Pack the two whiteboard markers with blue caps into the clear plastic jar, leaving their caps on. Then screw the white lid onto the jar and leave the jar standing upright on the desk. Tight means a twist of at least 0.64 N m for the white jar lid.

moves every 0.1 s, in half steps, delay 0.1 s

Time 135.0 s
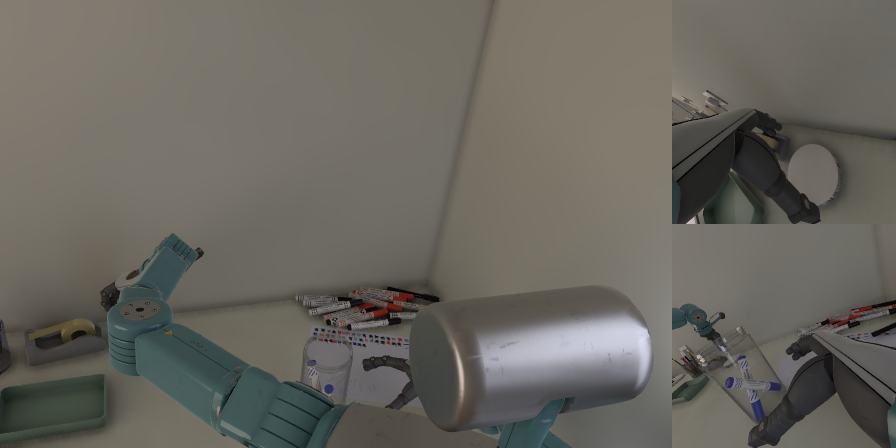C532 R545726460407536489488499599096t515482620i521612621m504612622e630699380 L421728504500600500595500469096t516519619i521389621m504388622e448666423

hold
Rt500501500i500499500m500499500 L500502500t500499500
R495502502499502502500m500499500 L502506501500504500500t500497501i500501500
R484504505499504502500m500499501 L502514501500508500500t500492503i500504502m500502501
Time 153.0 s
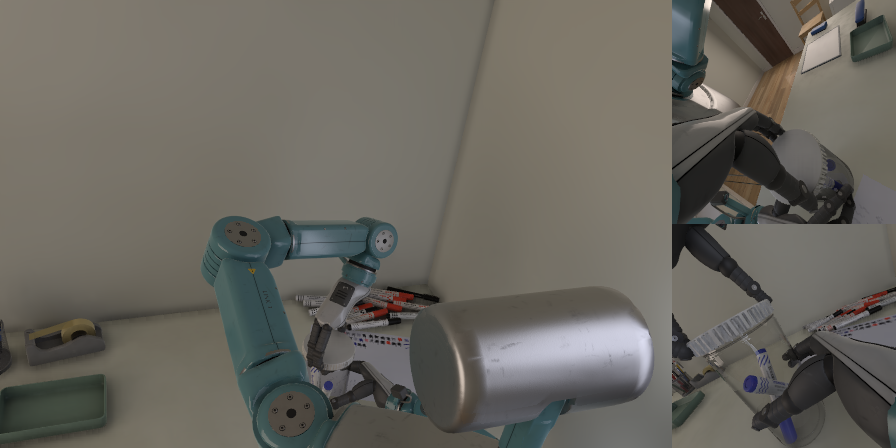C532 R523730463405531499499501600087t517495625i521599626m505595626e608700382 L521703463500600500553500585090t518510624i521405626m504406625e479642446

L501504503499544502500t494459503
L499504502500528500500
R500500500500500500500 L499500502500492500500t488459502
Rt494535501
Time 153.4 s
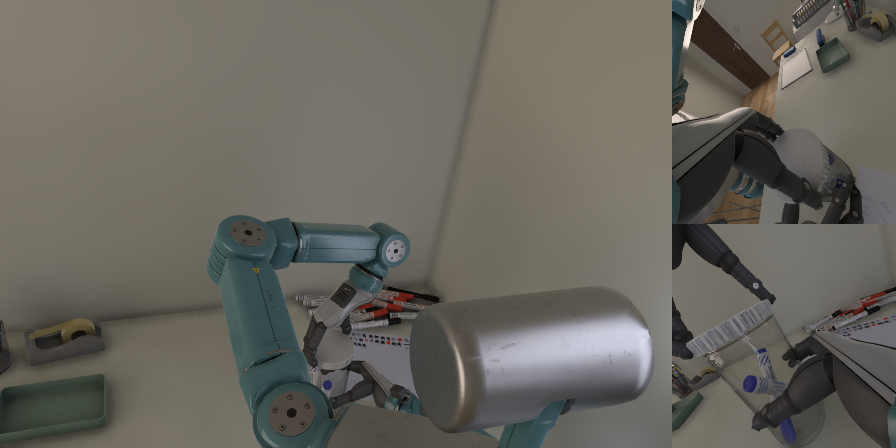C532 R523730464405531501501501600087t517495625i521599626m505595626e608700381 L521703463501600500571500571089t523510624i520405626m503406625e481642447

Lt488459502
hold
hold
L500502500499506502500
L500502500499510502500
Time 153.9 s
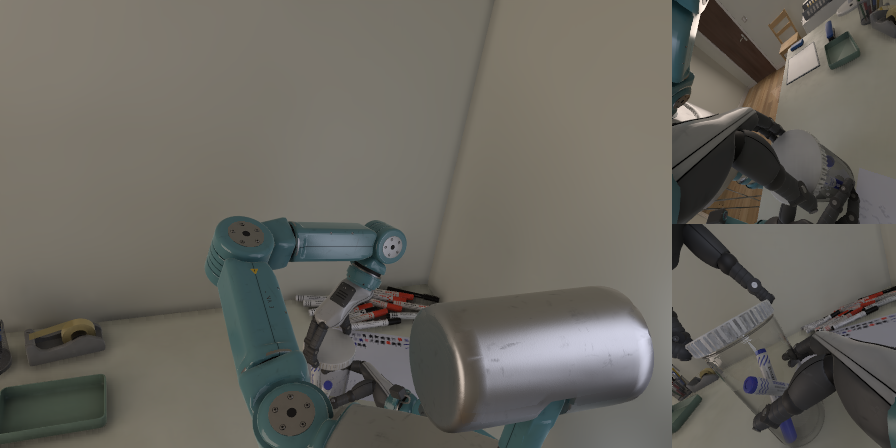C532 R523730464405531502502501600087t516495625i521599626m505595626e609700382 L521703463501600500565500576090t516510624i522405626m503406625e481643447

L500502500500512500500
L500502500498512499500
hold
hold
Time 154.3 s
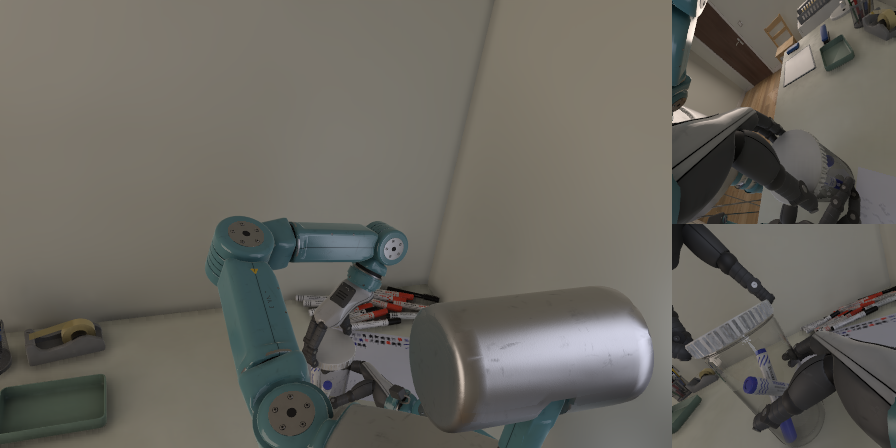C532 R523730464405530502502501600087t516495625i521599626m505595626e609700382 L521703463501600500569499573089t517510624i522405626m502406625e481643447

R500500500500500500500 Lt490460502m504517498
hold
hold
hold
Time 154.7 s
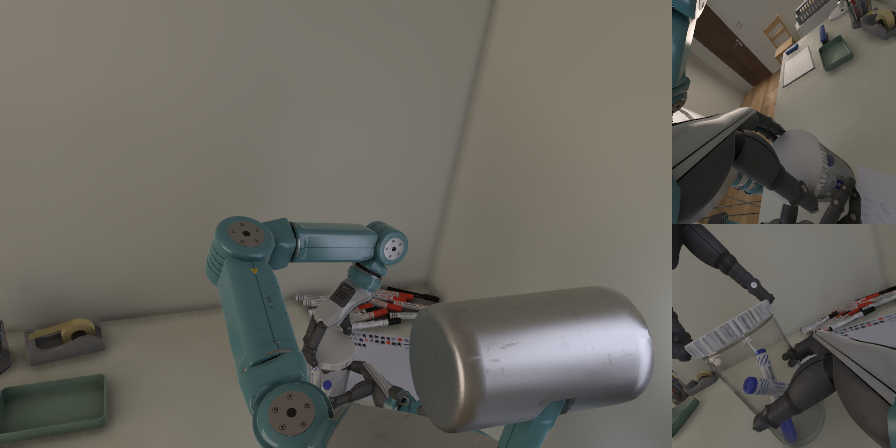C532 R523730464405530504505501600087t515495625i521599626m505595626e609700382 L521703463501600500569500572090t517510624i522406626m504406625e481643447

Rt496530502i500485503m500490500 L501502498499494502500
Rt498512502i500494501m500496500 L501502498499484502500t489460502m503517499
Rt501500500i500501500m500501500 L500502500499480502500
Rt501500500 L500502500499480502500
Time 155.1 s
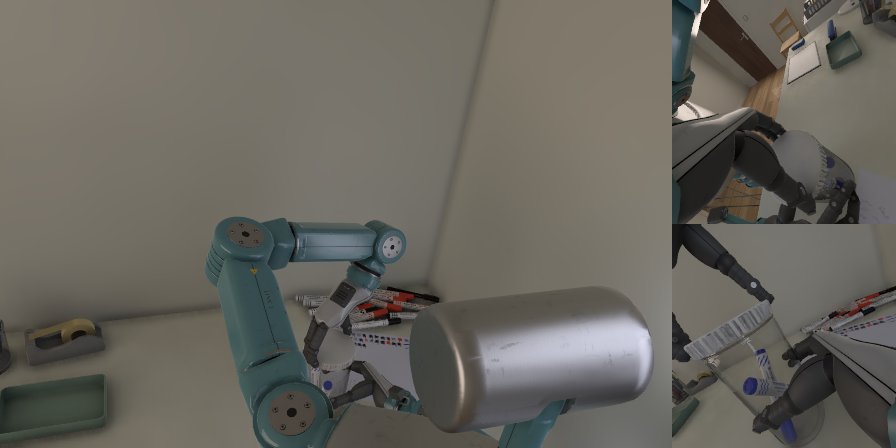C532 R523730464405530504504501600090t515492624i522599626m505595626e610700382 L521703463500600500563500578090t512510623i523406626m505405626e480643447

Rt500501500i499502499m500502500 L500502500500488500500t498460502
Rt500501500i499502499m500503500 L500502500498496499500t502461503i496521500
Rt500499500i500505498m500506500 Lt505461503m501519498
Rt500491496i500514493m499514497 Lt506461503
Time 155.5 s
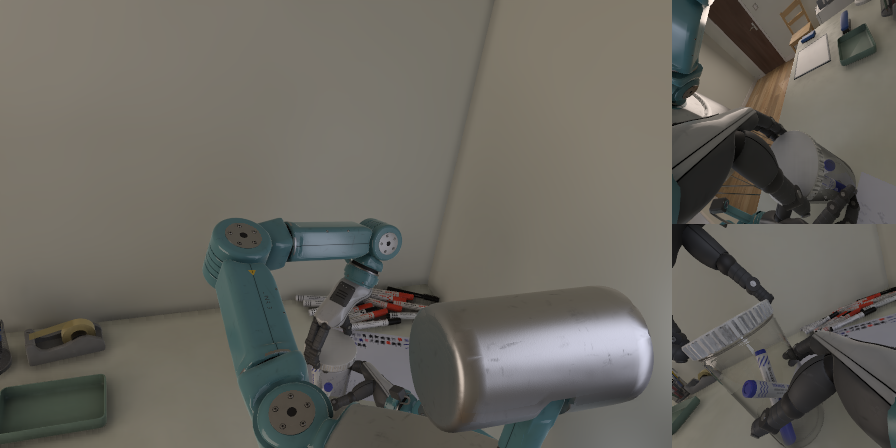C532 R523730464405531503503500600095t515489623i521601626m505598626e609700382 L521703463500600500557500582089t507510623i524406626m505404626e480643446

R498500499t500490495i500517490m499513496
R500500500t500493496i500518488 Lt506460503
R514498499500496500500t500498499i500505496
R533498497500494500500t500501500i500498501 L500500500t506460503i496522500m501518498
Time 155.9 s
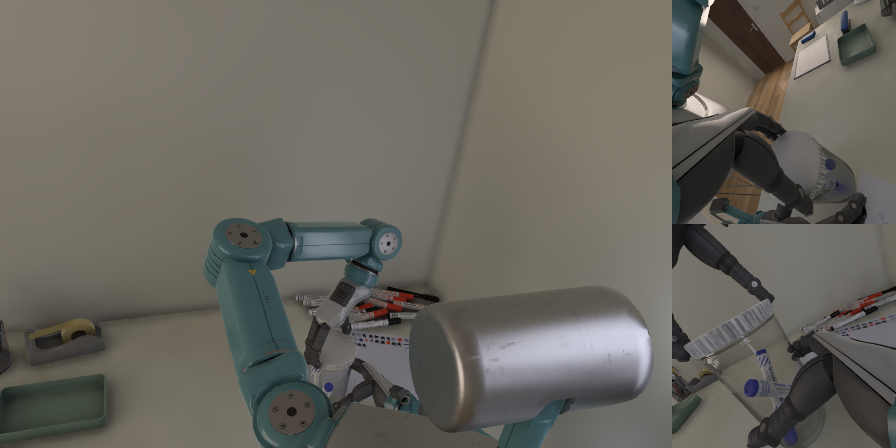C532 R523730464405530502502501600096t515480619i521617616m504612622e609700381 L521703463500600499557500582090t512510623i523406626m505405626e480644446

R560494498i500493505 L500492500
R579490497t500501500 L495482504500494500500
R579486497 L483476518500470500500
R565486496 L467476532502446501500
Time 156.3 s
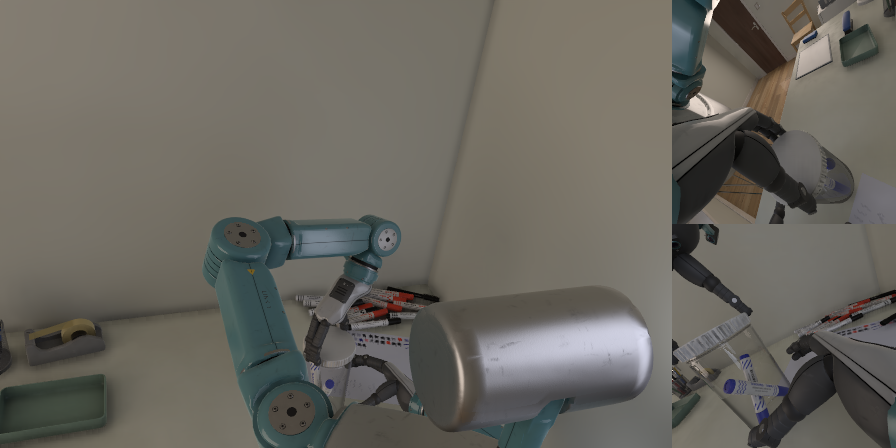C532 R536729463405531500500501600096t515481619i521612620m504612622e620701381 L520700464500600499554500584090t515511624i522406626m504406625e479643446

R541490499 L457484543502430501500e471498487
R523496499 L453494545500424500500e471502487
R509498500 L452498547500420500500e471508487
L451500546500420500500t503460503i496522500e471510487
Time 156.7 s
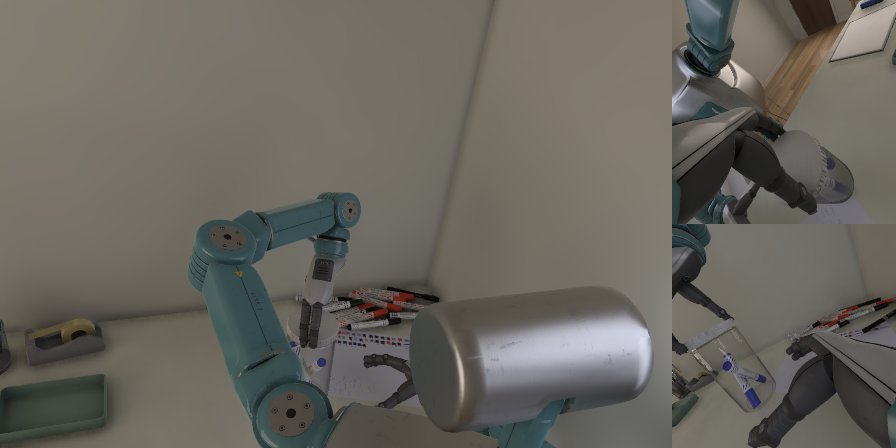C532 R544727463405531500500501600096t515482619i521611621m504612622e629701379 L512698472500600500506500600090t515511624i522406626m504406625e474643444

R500500500 L451500546502420501500
L452500547502422501500
L452500547502422501500
L452500547502422501500
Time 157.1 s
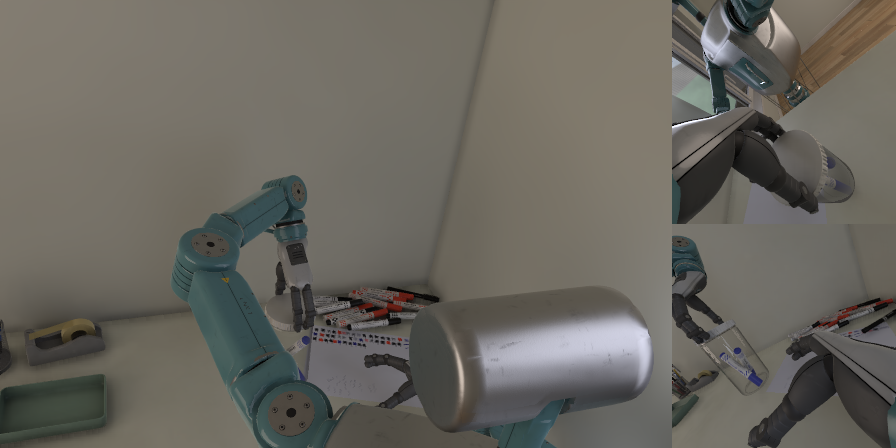C532 R544727463405530500500501600096t515482619i521611621m504612622e629701379 L501698482500600500450500587090t517511624i521406626m504406625e468646441

R500500500 L451500546502420501500
L452498547500420500500e474504481
L452498547500422500500t500460503m502516499e475500482
L452498547502422501500
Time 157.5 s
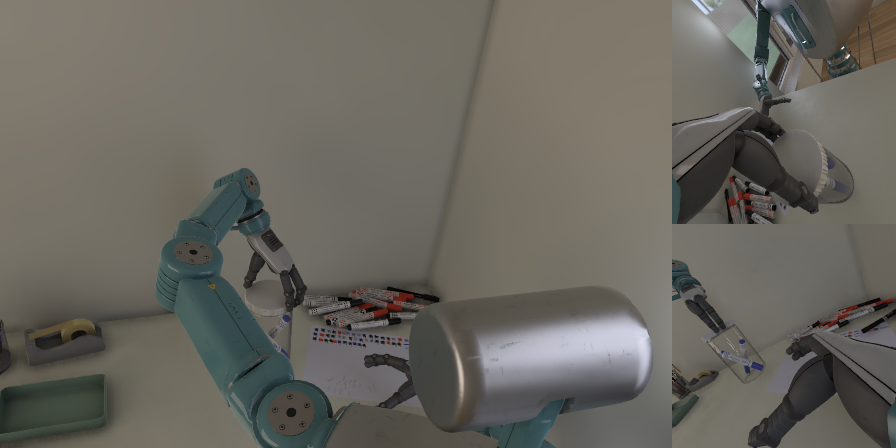C532 R544727463405530500500501600096t515482619i521611621m504612622e629701379 L491698492500600500411500545090t517511624i521406626m504406625e463648438

L452500547502422501500
L452500547502420501500
L452500547502420501500
L452500547502422501500t499460504
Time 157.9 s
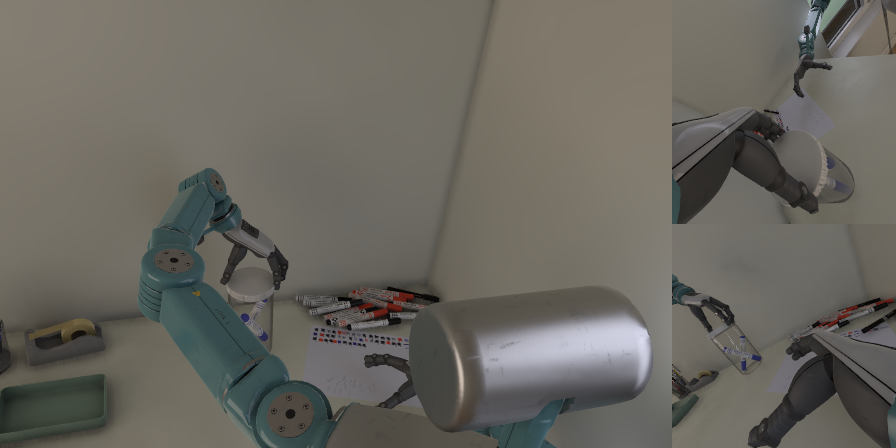C532 R544727463405530500500501600096t515482619i521611621m504612622e629701379 L481698502499600500401499489090t517511624i521406626m504406625e457649434

L457508543502428501500
L462518537502440501500
L477520522501464498500t499461504
L492518507500486500500
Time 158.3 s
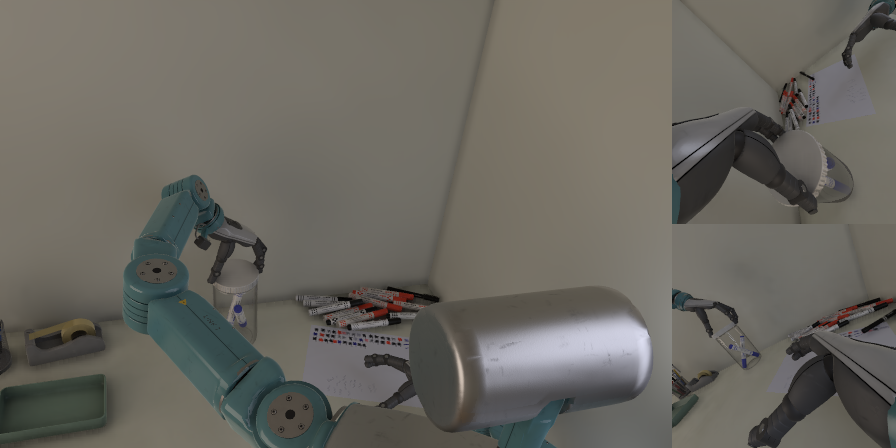C532 R544727463405530500500501600096t515482619i521611621m504612622e629701379 L472700510499600500417499445089t516510623i521406626m504406625e452651429

L500512500
L502508501502500501500
hold
hold
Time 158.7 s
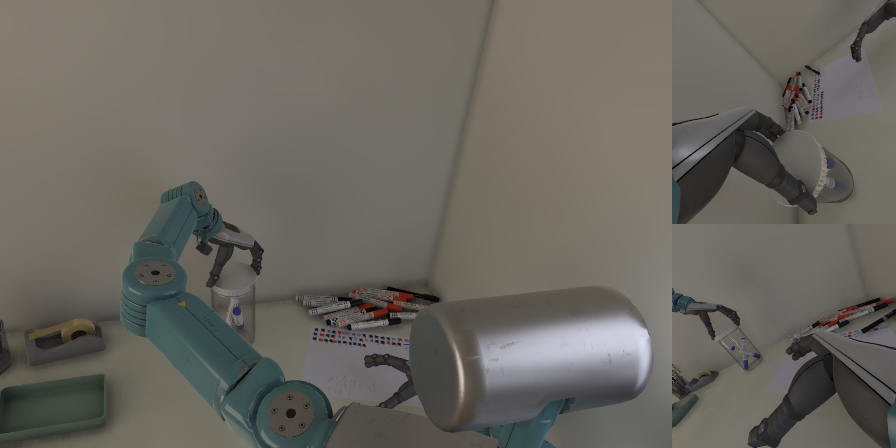C532 R544727463405530500500501600096t515482619i521611621m504612622e629701379 L472703511499600500419499442089t515511623i521406626m504406625e452652429

L501500498
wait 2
Lt499481504i499511501m502509500
Lt500501500i500500501m500501500
Li500499500m500499500
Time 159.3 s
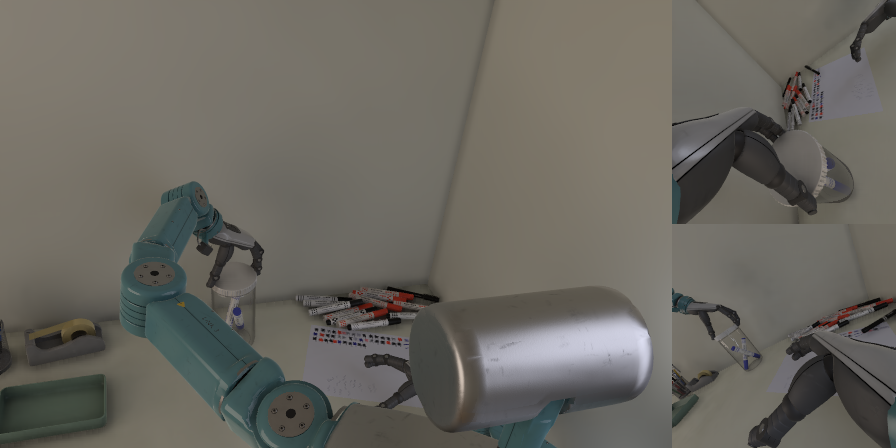C532 R544727463405530500500501600096t515482619i521611621m504612622e629701379 L472703510499600500418499442090t515511623i522406626m504406626e452652428

Lt500501500i499498500m500498500
L500500500t500501500i499498500m500498500
Li499498500m500497500
Lt500507496i500490497m501486498
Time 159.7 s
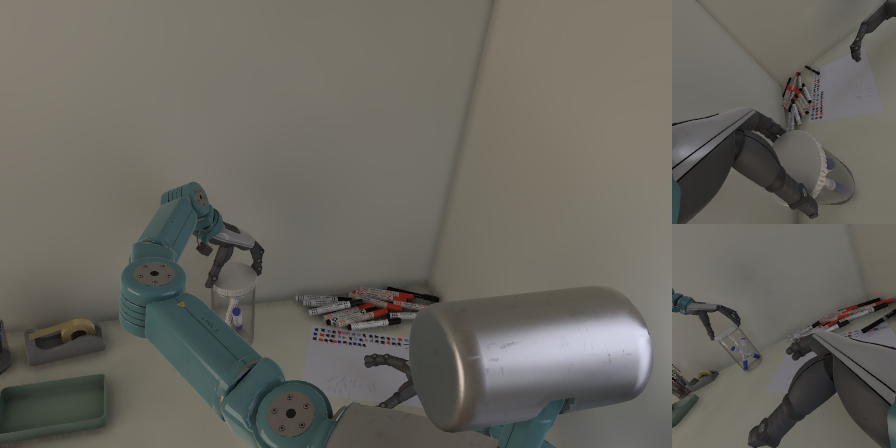C532 R544727463405530500500501600096t515482619i521611621m504612622e629701379 L472703510499600500418499442096t515514623i521402626m503403626e452652428

Li500488496m501485497
Lt500504497i500489496m501489497
Lt500499500
L500492500t500498501
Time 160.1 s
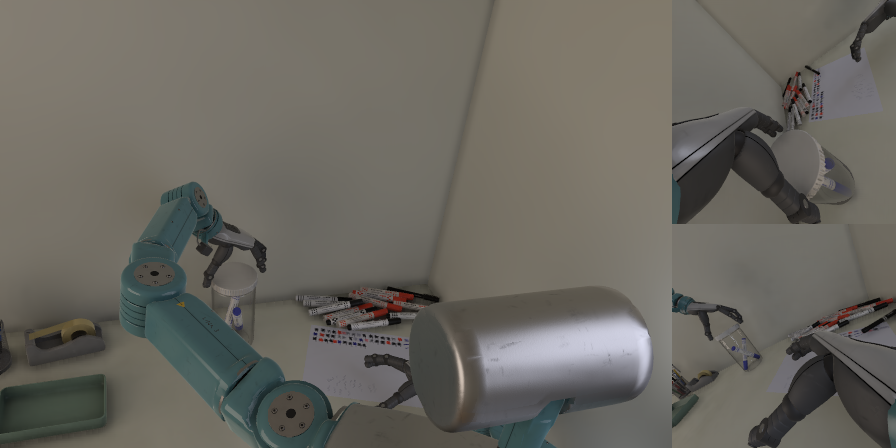C532 R544727463405530500500501600096t515482619i521611621m504612622e629701379 L472703510499600500418499442096t515519619i521391623m504389623e452652428

L500480500i500499499e499488502
L502458496
L506434489
L519426465
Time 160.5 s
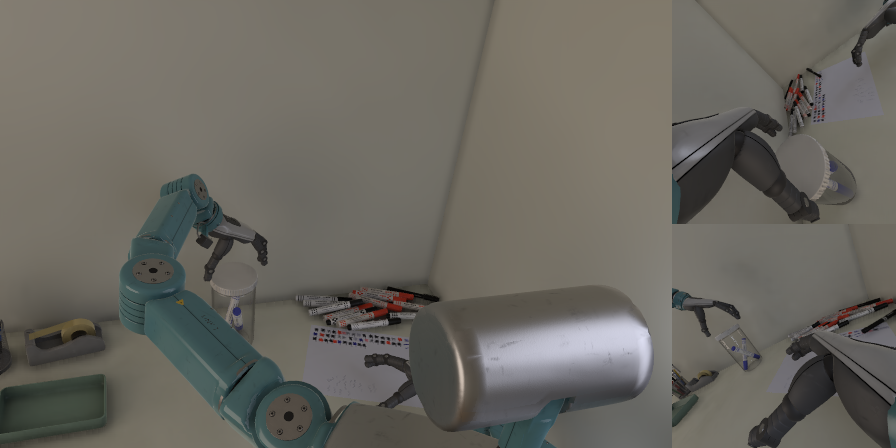C532 R544727463405531500500501600096t515482619i521611621m504612622e629701379 L472697510499600500418499442096t515517620i521389622m504389622e451650428

L536434428498500499500
L541450413
L536464424
L527478449
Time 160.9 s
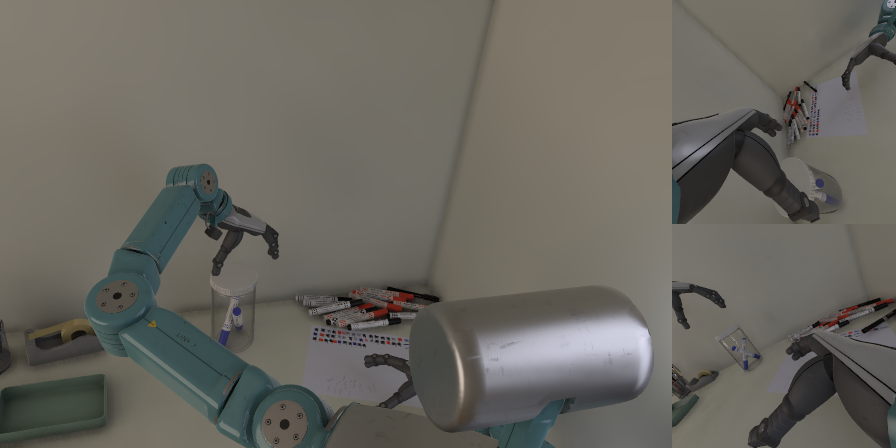C532 R544727463405530500500501600096t515482619i521611621m504612622e629701379 L479684496499600500419499442096t515517620i521389621m504389622e444653419

L516488470
L507494486
hold
L501500498500500500500
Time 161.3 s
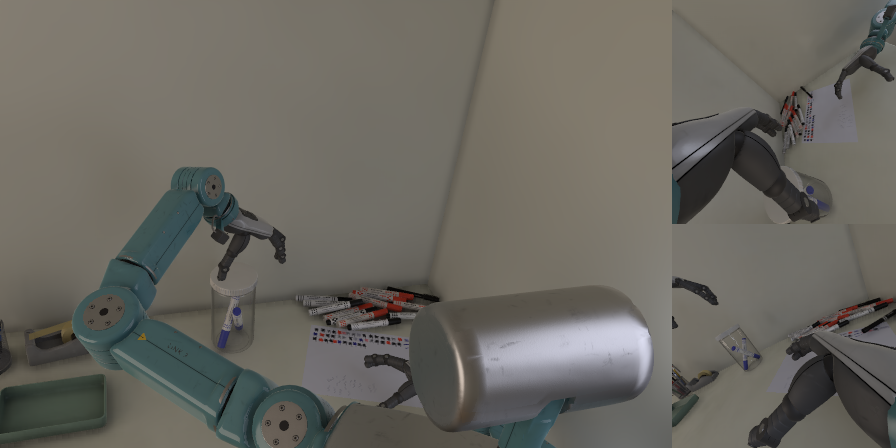C532 R544727463405530500500501600096t515482619i521611621m504612622e629701379 L482681491499600500418499442096t515517620i521389621m504389622e442656415

hold
hold
hold
hold
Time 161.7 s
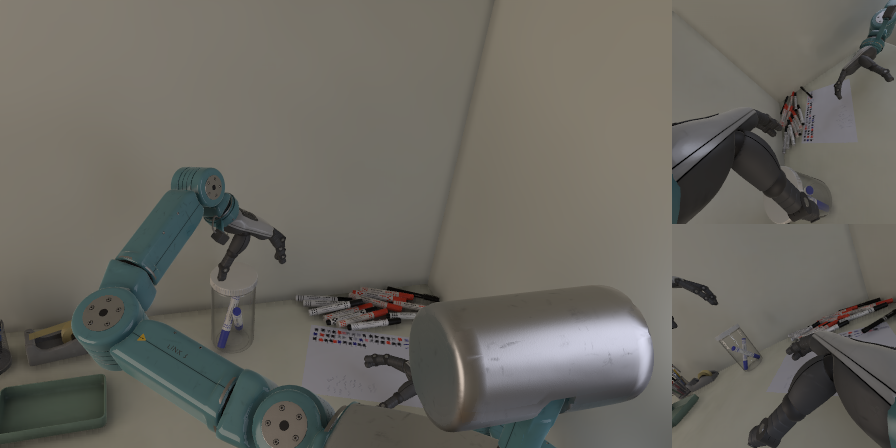C532 R544727463405530500500501600096t515482619i521611621m504612622e629701379 L482681490499600500419499442096t515517620i521389621m504389622e441656415

hold
hold
hold
hold
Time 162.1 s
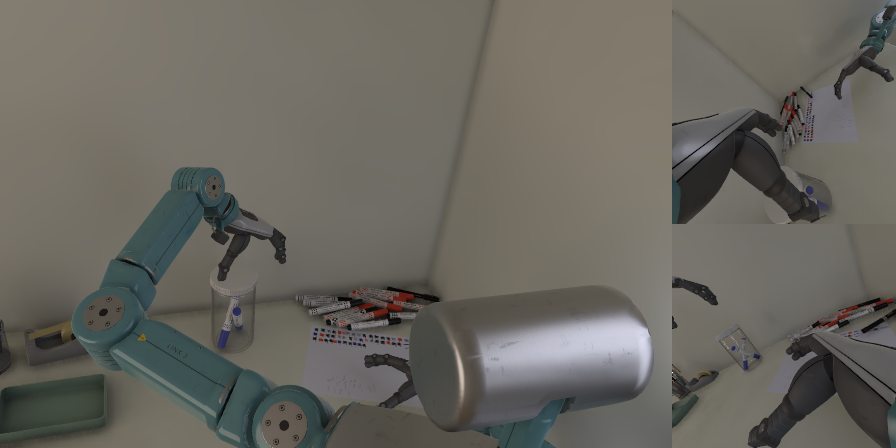C532 R544727463405530500500501600096t515482619i521611621m504612622e629701379 L482681490499600500419499442096t515517620i521389621m504389622e441656415

hold
hold
hold
hold
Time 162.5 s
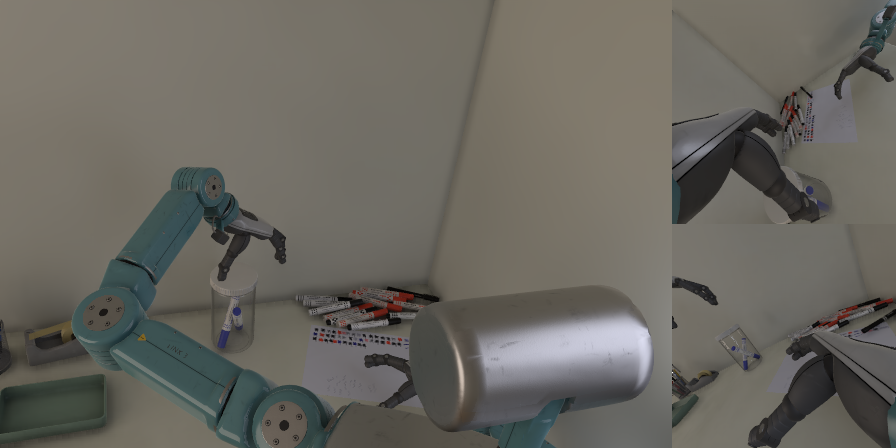C532 R544727463405530500500501600096t515482619i521611621m504612622e629701379 L482681490499600500419499442096t515517620i521389621m504389622e441656415

done
